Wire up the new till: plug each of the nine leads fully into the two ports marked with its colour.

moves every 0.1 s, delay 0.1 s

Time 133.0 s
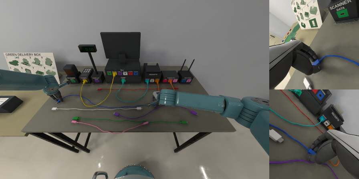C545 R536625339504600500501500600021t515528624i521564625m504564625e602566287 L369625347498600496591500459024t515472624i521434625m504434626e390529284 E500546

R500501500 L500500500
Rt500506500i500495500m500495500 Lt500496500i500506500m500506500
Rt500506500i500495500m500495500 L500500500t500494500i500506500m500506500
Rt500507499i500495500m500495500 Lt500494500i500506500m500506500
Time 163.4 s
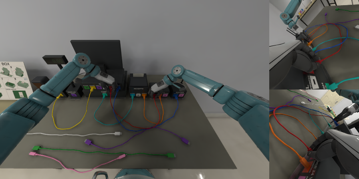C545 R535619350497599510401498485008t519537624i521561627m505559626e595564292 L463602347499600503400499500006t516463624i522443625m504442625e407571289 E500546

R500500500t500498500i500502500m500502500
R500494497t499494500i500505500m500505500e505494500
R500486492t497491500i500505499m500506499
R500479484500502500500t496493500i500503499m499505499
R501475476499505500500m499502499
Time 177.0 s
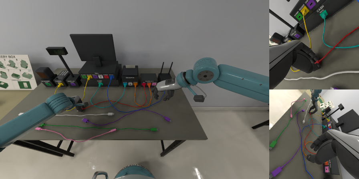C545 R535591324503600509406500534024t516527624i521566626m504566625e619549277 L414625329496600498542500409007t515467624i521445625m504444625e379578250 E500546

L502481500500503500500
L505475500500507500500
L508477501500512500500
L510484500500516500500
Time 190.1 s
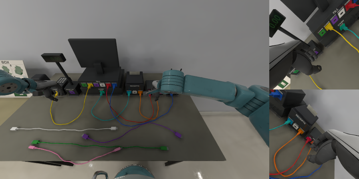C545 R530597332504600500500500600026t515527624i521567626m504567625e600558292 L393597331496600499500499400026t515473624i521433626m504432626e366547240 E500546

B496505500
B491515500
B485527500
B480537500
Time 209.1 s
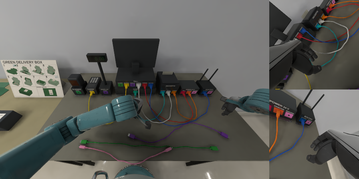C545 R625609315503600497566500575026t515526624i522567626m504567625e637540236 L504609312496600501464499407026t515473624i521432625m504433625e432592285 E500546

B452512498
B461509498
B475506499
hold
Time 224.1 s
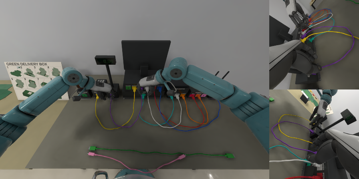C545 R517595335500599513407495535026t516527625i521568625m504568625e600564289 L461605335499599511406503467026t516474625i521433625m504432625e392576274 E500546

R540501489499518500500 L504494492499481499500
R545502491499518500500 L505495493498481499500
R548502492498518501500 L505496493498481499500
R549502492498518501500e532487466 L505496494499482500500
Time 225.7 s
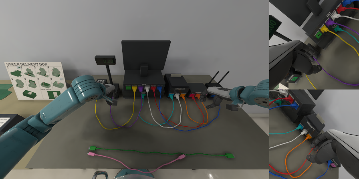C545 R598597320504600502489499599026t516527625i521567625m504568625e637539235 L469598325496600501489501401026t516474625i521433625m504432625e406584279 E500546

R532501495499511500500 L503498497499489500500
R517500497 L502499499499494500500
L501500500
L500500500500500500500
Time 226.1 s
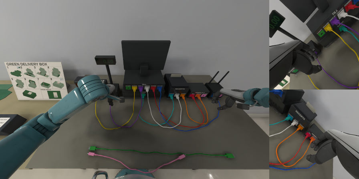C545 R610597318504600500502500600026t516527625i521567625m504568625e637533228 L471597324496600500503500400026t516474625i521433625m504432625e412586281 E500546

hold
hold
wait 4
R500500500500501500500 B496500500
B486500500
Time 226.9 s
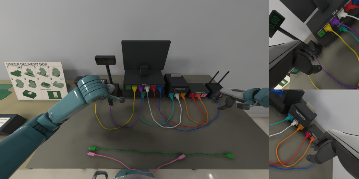C545 R609597318504600500502500600026t516527625i521567625m504568625e637533228 L471597324496600500502500400026t516474625i521433625m504432625e412586281 E500546

R500499498500500500500 L500500499 B472499500
B459499500
B449499499
B443499499
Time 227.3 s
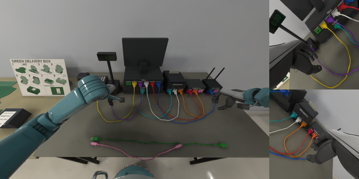C545 R609597318504600500502500600026t516527625i521567625m504568625e637533231 L471598324496600499502500400026t516474625i521433625m504432625e412586284 E500546

B441499499
R500500500 B443499500
B449499500
B458499500
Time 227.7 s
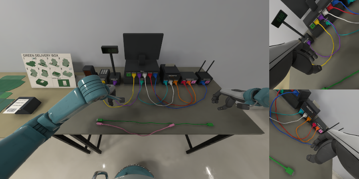C545 R609597318504600500502499600026t516527625i521567625m504568625e637533232 L471598324496600500502500400026t516474625i521433625m504432625e412586285 E500546

B470499499
B484499500
hold
hold
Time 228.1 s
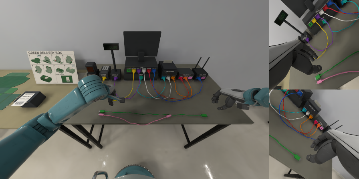C545 R609597318504600501502499600026t516527625i521567625m504568625e637533229 L471597324496600500502500400026t516474625i521433625m504432625e412586282 E500546

hold
hold
L500499499
hold
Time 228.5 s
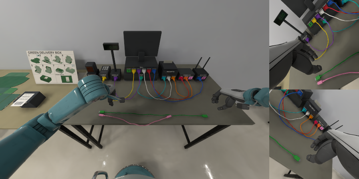C545 R609597318504600500502500600026t516527625i521567625m504568625e637533229 L471598324496600500502500400026t516474625i521433625m504432625e412586282 E500546

hold
R500515500
R500532501500501500500
R499545502
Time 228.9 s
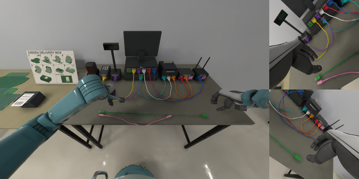C545 R609601318504600500503500600026t516527625i521567625m504568625e637533229 L471598324496600500502500400026t516474625i521433625m504432625e412586282 E500546

R499549502500501500500
R499544501
R500535501
R500524500
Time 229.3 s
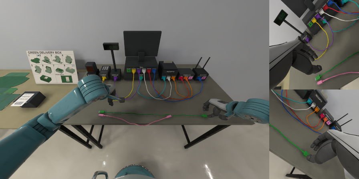C545 R609620319504600500504500600026t516527625i521567625m504568625e637541235 L471598324496600500502500400026t516474625i521433625m504432625e412586281 E500546

R500516500
R500508500
hold
hold
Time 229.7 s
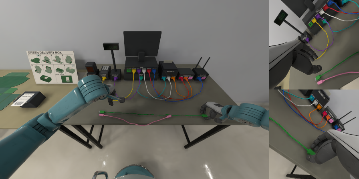C545 R609626319504600500504500600026t515527625i521567625m504568625e636544237 L471598324496600500502500400026t516474625i521433625m504432625e412586281 E500546

R500501500t500503500i500497500m500497500
Rt500506500i500495500m500495500 L500499500
Rm500495500
Rt500507499i500495500m500495500
Rt500507499i500495500m500495500
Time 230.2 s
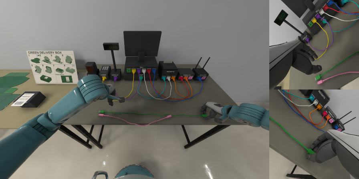C545 R609626319504600500504500600019t515529625i521563625m504563625e636544237 L470597324496600500502500400026t516474625i521433625m504432625e412586282 E500546

Ri500495500m500495500
Rt500501500i500498500m500499500
R500500500t501508497i500495498m500498498
R500496499t502516494i499491496m500496497 L501502500
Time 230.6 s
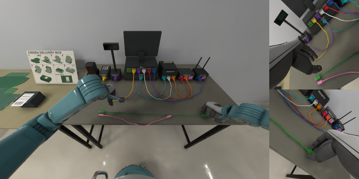C545 R609626319504600500504500600014t515531625i521560626m504560626e636544237 L470597324496600500502500400026t516474625i521433625m504432625e412586281 E500546

R502490500t502522492i499487495m500493497 L500504501
R511483505500496500500t502520493 L500507501
R521481510500491500500 L499509501
R530487515500487501500 L500511501
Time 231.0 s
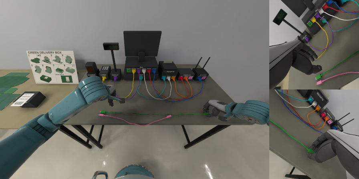C545 R612621320504600500500500600011t515534624i521560625m504560625e637542235 L471599324496600500502500400026t516474625i521433625m504432625e412586281 E500546

R536493519500485500500 L500511501
R535496518500486500500 L500510501
R530497515500488500500 L499509501
R520499510501491500500 L500506500
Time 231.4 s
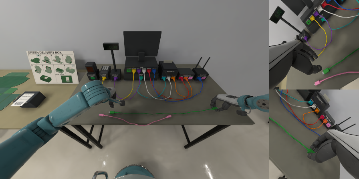C545 R626618327504600500480500598011t515534624i521559625m504559625e636543236 L470604325496600500502500400026t516474625i521433625m504432625e411588279 E500546

L500503500
R501500501500499499500
hold
R500500500
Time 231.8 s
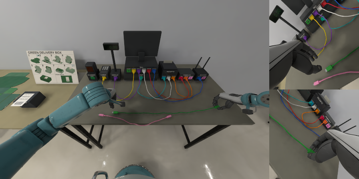C545 R630618329504600501475500597011t515534624i521559625m504559625e636545239 L470605325496600500502500400026t516474625i521433625m504432625e411588278 E500546

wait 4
L500500501
hold
hold
L500501500t499498500i500501500
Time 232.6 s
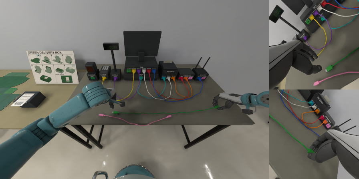C545 R630618329504600501475500597011t515534624i521559625m504559625e636545239 L470605325496600500502500400026t516474625i521433625m504432625e411588278 E500546

Rt501519493 L501511499t500497499
L502522498500501500500t500493498i500504499m500502499
L503532498500502500500t500498500i500501500m499500500
L503536498501503500500t500501500m500502500
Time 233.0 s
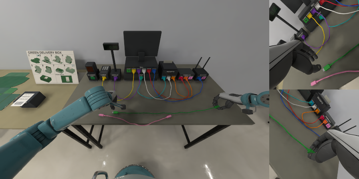C545 R630618329504600501475500597011t515534624i521559625m504560625e636545239 L471611325496600500501500400020t516469624i521435625m504433625e410590276 E500546

L501533498
L501525499t500502500
L500518500
L500511500
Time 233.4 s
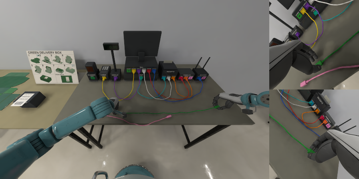C545 R630618329504600501475500597011t515534624i521559625m504560625e636545239 L472624324496600500499500400022t515471624i521435625m504434625e409594270 E500546

L500506500
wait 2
L500500500t500498500i500502500m500502500
R500499500 Lt500496500i500505500m500504500e498497503
L500499500m500504500
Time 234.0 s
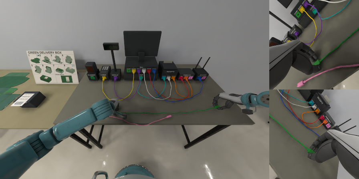C545 R630618329504600501475500597011t515534624i521559625m504560625e636545239 L472626324496600501499501400021t515471624i521435625m504435625e409595269 E500546

Lt500496500i500505500m500504500
Lt500497500i500505500m500504500
Lt500501500i500501500m500505500
Lt500496499i500503499m500501500
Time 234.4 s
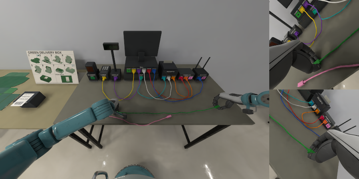C545 R630617329504600501475500597011t515534624i521559625m504560625e636545238 L472626324496600501499500400014t515468624i521440626m504439625e408594269 E500546

R500499500 Lt501487496i499508497m500502498
R500496500 L500496500t502479492i499512495m500504497
R500491500500499500500 L500490500t502479493i499513495m500505497
R499482500 L501479501500502500500m500506497
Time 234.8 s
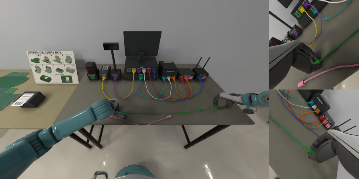C545 R630617329504600501475500597011t515534624i521559625m504560625e636544238 L472625324496600500499500400012t515467624i521441625m504440625e408594270 E500546

R498474500500497500500 L503471502500505500500i499514495
R494473501500492501500 L506468503499510500500
R490476501500487501500 L509470504499514500500
R489481501500485500500 L511474505500517500500
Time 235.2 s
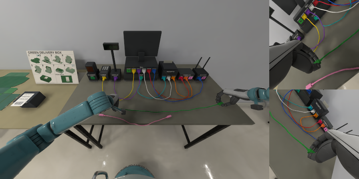C545 R629607329504600502469500595011t515534624i521559625m504560625e637542237 L473614325496600500492500400011t515466624i520441625m504440625e409591274 E500546

R489485501500485500500 L511478506500517500500
R489488501500485500500 L510480506500517500500
R489489502500485500500 L511480506500517500500
R488489502499485500500 L511481506500517500500
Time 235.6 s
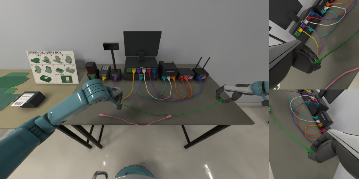C545 R624600329504600502449500586011t515534624i521559625m504560625e636542238 L477604327496600501467500406011t515466624i520441625m504440624e409585280 E500546

R489489501499486501500 L510481506500517499500
R491490501500488501500 L509484504500514499500
R493493500500491500500 L507488503500510500500
R496497500500495500500 L504494502500506500500
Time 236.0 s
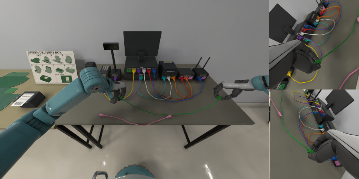C545 R619596330502600503432500574011t515534624i521559625m504560625e636545242 L482596329497600502446500416011t515466624i520441625m504440624e409580284 E500546

R499499500 L501498501
hold
Rt500518494i499487495m501493497
Lt501481493m500506498
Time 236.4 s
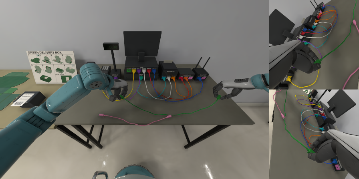C545 R618595330502600503429500571011t515534624i521559625m504560625e635545243 L483595330497600502441500419011t515466624i520441625m504440624e410579285 E500546

hold
hold
R501501501 L499501500
hold
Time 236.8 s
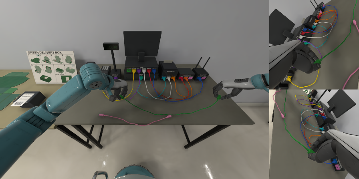C545 R618595330502600503429500571011t514533624i520559625m504560625e635545243 L483595330497600502441500419011t515466624i520441625m503440625e410579285 E500546

hold
hold
B503501500
Rt502519493 B512505500
R499500501 B525511501
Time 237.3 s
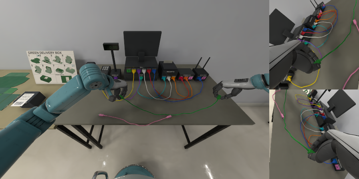C545 R619595330502600503429499571011t514533624i520559625m504560625e635545243 L482595330497600503442500419011t515466624i520441625m503440625e410580285 E500546

B536516501
B546521501
B552523501
B555525501
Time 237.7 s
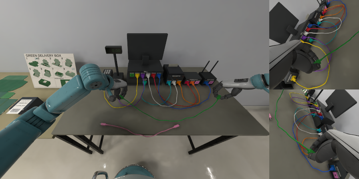C545 R618595330502600503429499571011t514533624i520559625m504560625e637545241 L483595330497600502442500419011t515466624i520441625m503440625e411580282 E500546

B555525502
B551523502
B545520501
B536516500
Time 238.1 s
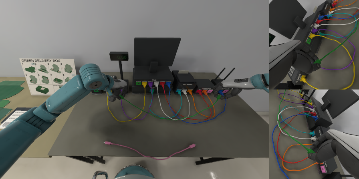C545 R619595330502600503429500571011t514533624i520559625m504560625e637545240 L483595330497600502442500419011t515466624i520441625m503440625e411579282 E500546

B525511500
Lt500481493 B512505501
hold
hold
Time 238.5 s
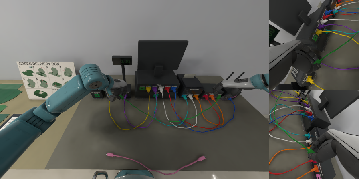C545 R619595330502600502429500571011t514533624i520559625m504560625e636545243 L483595330497600502441500419011t514466624i520441625m503440625e410579284 E500546

hold
hold
hold
hold
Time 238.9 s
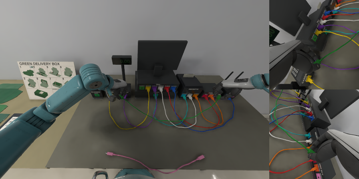C545 R618595330502600503429500571011t514533624i520559625m504560625e635545243 L483595330497600502442500419011t514466624i520441625m503440625e410579285 E500546

R498500500t503519493 L499500500
R486500501500497500500 L493502501500504500500
R471499501500494500500 L486504501500508500500
R457498501500491500500 L479506502500511500500
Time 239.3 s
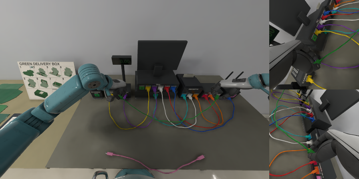C545 R614595330502600503427500569011t515534624i520559625m504560625e635546244 L481596330497600503438500421011t514466624i520441625m503440625e408579284 E500546

R448498502500490500500 L474508502500513500500
R445498502500489500500 L472508502500514500500
R444498502500489500500 L472508502500514500500
R444498502500489500500 L472508502500514500500
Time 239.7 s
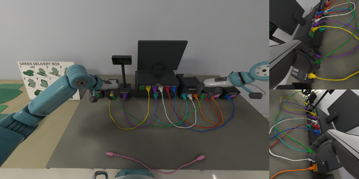C545 R593594331502600503418500557011t515534624i520559625m504560625e634549249 L470599331497600503424500434011t514466624i520441625m503440625e398578278 E500546

R444498502500489501500 L473508502500514500500
R444498503500489501500e485512530 L473508503500515500500
R444499502500489500500 L473508503500515500500t502482493
R444498502500489500500 L472508503500514500500
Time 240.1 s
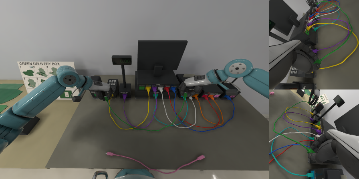C545 R569593332501600503410500543011t515534624i520559625m504560625e628555261 L458602332498600504412500452011t514466624i520441625m503440625e390575272 E500546

R444498502500488500500 L472509503500514500500
R444498502500488501500 L473510503500515500500
R444499503500489501500 L474511504500515500500
R445501504500489500500 L475513506500514501500
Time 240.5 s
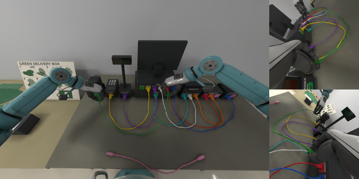C545 R545593333500600503404500527011t515534624i520559625m504560625e617560275 L447606333499600504404501472011t514467624i520441625m503440625e387574269 E500546

R445504507501488500500e462504532 L475515508500514501500
R447510512501488500500 L478520512500515500500
R451515516500488500500 L481523516500514500500
R463516518500490500500 L487520519500510501500
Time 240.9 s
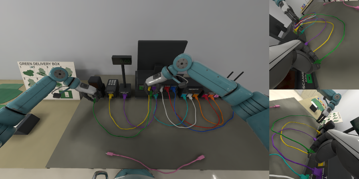C545 R522596337501600504400500510011t515534624i520559625m504560625e601563289 L437614337500600504400501493011t514467623i520441625m503440625e388574271 E500546

R476514520501493501500 L492515520501506501500
R489509519501496501500 L497509517501503501500
R497506516 L500505512
R500503509 L500502507
